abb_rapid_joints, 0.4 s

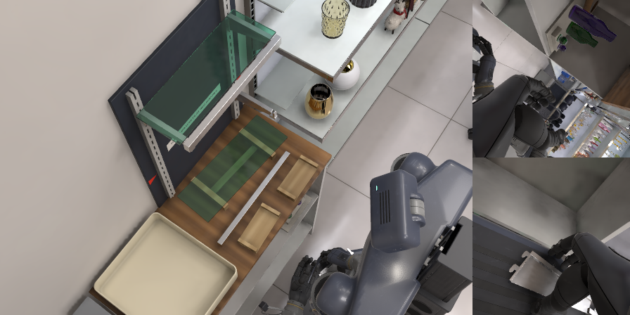R joints -12 -21 -30 47 74 33 -37, 181 -77 265, 7 13 -99, 99 -11 6, 84, tips 16 -7 124, 22 90 128, 4 94 127, -13 77 123, -28 85 109. L joints -2 -28 16 83 99 -95 40, 228 62 624, 2 -79 61, -37 56 74, 48, tips 15 -15 124, 21 -79 125, 4 -78 125, -12 -79 122, -28 -81 109. Torso joints 364. Base. Camera 29 594 2528, 30 -34 -89, -81 -58 -5
T_ROB_R: MoveAbsJ [-11.6,-21.4,-30.0,47.0,73.9,32.7,-36.9], vmax, fine, tool0;
T_ROB_R: g_MoveTo 83.9;
T_ROB_R: Set_thumb [16.0,-7.1,123.6];
T_ROB_R: Set_index [21.7,90.0,127.9];
T_ROB_R: Set_middle [3.8,93.6,127.1];
T_ROB_R: Set_ring [-12.5,76.6,123.2];
T_ROB_R: Set_little [-27.8,84.6,109.3];
T_ROB_L: MoveAbsJ [-2.1,-28.4,16.3,82.9,99.1,-94.6,39.7], vmax, fine, tool0;
T_ROB_L: g_MoveTo 48.0;
T_ROB_L: Set_thumb [15.3,-15.5,124.5];
T_ROB_L: Set_index [21.3,-78.5,125.4];
T_ROB_L: Set_middle [4.0,-78.4,125.2];
T_ROB_L: Set_ring [-12.2,-78.6,121.9];
T_ROB_L: Set_little [-27.6,-80.7,109.0];
Set_torso [364.3];
Set_base [0.0,0.0,0.0];

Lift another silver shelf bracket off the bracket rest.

T_ROB_R: MoveAbsJ [-11.9,-20.9,-30.4,45.9,73.7,33.2,-35.6], vmax, fine, tool0;
T_ROB_R: g_MoveTo 64.0;
T_ROB_R: Set_thumb [15.1,2.9,124.6];
T_ROB_R: Set_index [21.6,83.4,127.9];
T_ROB_R: Set_middle [3.9,83.0,125.9];
T_ROB_R: Set_ring [-12.5,68.4,121.4];
T_ROB_R: Set_little [-27.6,84.7,109.3];
T_ROB_L: MoveAbsJ [-2.0,-28.4,16.3,83.0,99.1,-94.6,39.8], vmax, fine, tool0;
T_ROB_L: g_MoveTo 48.2;
T_ROB_L: Set_thumb [15.5,-15.2,124.5];
T_ROB_L: Set_index [21.5,-78.5,125.5];
T_ROB_L: Set_middle [4.0,-78.4,124.8];
T_ROB_L: Set_ring [-12.2,-78.5,121.9];
T_ROB_L: Set_little [-27.6,-80.6,109.0];
Set_base [-0.2,0.0,0.0];
